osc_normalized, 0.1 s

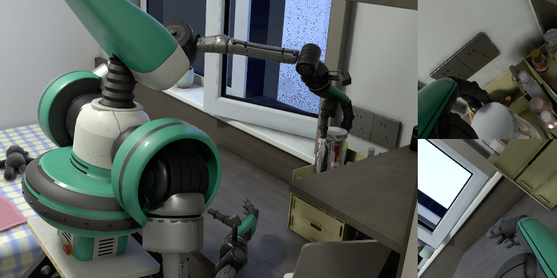R 403 57 101, 13 99 6, 99 -13 2, 95, tips 15 -8 124, 21 101 125, 4 102 125, -13 103 121, -28 101 104. L 624 -85 332, 0 -1 -100, -100 0 0, 60, tips 15 -10 124, 24 -85 126, 6 -85 126, -10 -42 56, -22 -42 51. Base. Camera -363 -890 781, 55 75 -37, 82 -58 3

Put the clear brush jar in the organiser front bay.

[0.000, 0.000, 0.000, 0.000, 0.000, 0.000, -0.98, 0.000, 0.000, 0.000, 0.000, 0.000, 0.000, 0.000, 0.000, 0.000, 0.000, 0.000, 0.000, 0.000, 0.000, 0.000, 0.023, 0.002, -0.037, 0.001, 0.004, 0.006, 0.06, 0.000, 0.000, 0.000, 0.000, 0.000, 0.000, 0.000, 0.000, 0.000, 0.000, 0.000, 0.000, 0.000, 0.000, 0.000, 0.000, 0.000, 0.000]
